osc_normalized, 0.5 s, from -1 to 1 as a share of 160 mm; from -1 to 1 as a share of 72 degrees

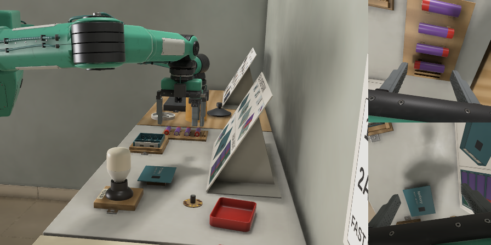R 594 -275 152, 0 0 -100, 92 -39 0, 110. L 746 53 64, 0 1 -100, 39 92 1, 77. Camera 265 -1423 460, 27 93 -25, 96 -28 2

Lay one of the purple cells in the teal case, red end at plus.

[0.000, 0.000, 0.000, 0.000, 0.000, 0.000, -1.00, 0.043, -0.014, -0.167, 0.000, 0.002, 0.003, -0.41]
